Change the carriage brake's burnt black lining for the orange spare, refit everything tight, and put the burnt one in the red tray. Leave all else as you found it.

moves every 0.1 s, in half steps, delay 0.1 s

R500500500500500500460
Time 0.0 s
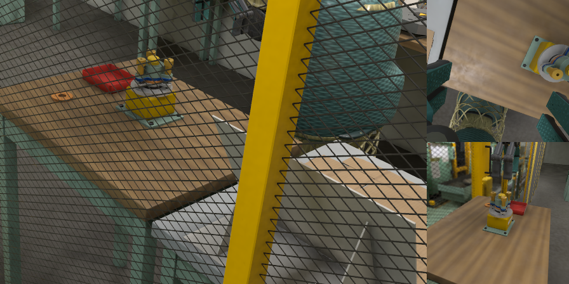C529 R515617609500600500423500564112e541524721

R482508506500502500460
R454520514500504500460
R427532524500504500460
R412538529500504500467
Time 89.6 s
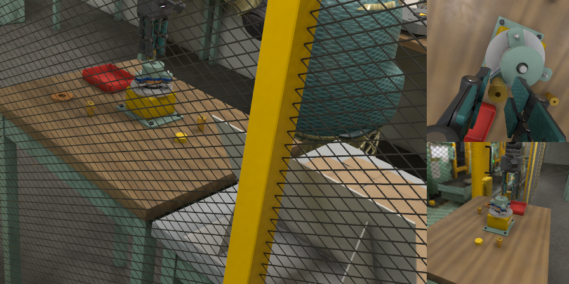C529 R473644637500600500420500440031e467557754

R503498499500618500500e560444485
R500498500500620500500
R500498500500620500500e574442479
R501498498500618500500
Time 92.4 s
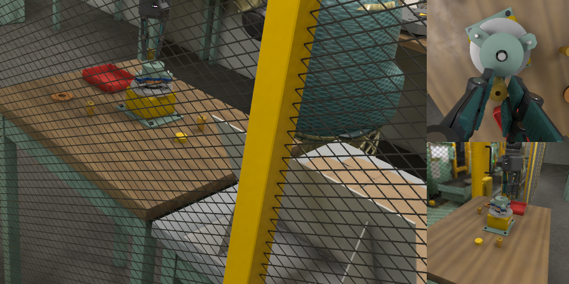C529 R474644638500600500405500469021e469555753

R501496498500384500500e445558509
R501496498500384500500
R501496498499386497500
R501496498499388497500e457552505
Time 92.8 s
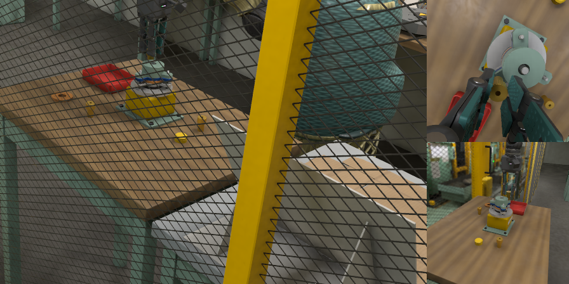C529 R473644637499600501461500408021e459566755

R503496499500390500500
R503496499500392500500
R503494499500390500500e469544500
R503494499500390500500
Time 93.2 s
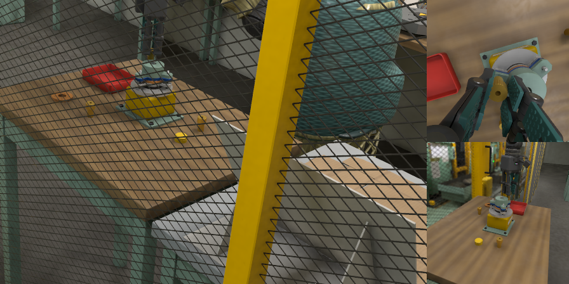C529 R474644637499600500541501409021e452576755

R500498500501392498500
R500500500500408500500e480534498
R501500498500450500500
R502500501500484500500
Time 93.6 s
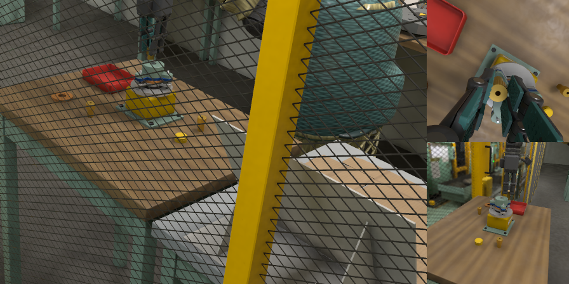C529 R474643637500600500591500458021e448582754

hold
hold
hold
R498476499500520500500
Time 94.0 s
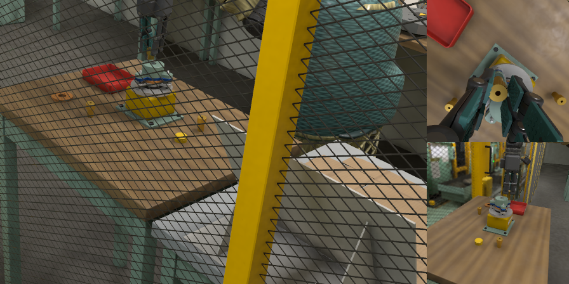C529 R474643637500600500592500460021e448582754

R496450500500544500500
R479438499500574500500
R458444500500596500500e523464512
R428464499500606500500e517474510
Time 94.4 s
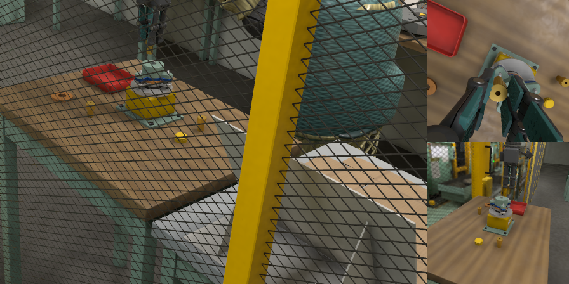C529 R470634637500600500569500427021e452575756

R411488500500606500500e512482507
R411514500500606500500e509488505
R421538499499608502500e507490500
R440564499501608503500e506492494
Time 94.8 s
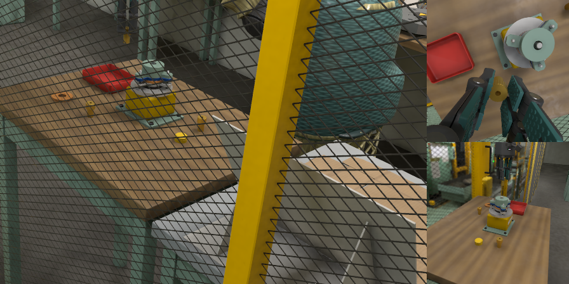C529 R452633637501600500496500400021e454572757

R459584498501606503500e503494490
R471594498499606502500e504496486
R475594499498606499500e504494481
R478596501500606500500e506492475
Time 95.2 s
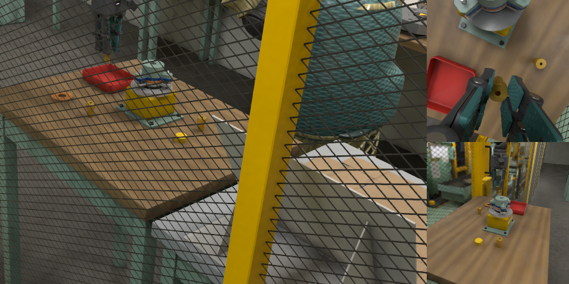C529 R443651637500600500425500434021e455571754

R484596500500606500500e507490469
R491590499499598502500e510490468
R496574500499582502500
R500550500500548500500
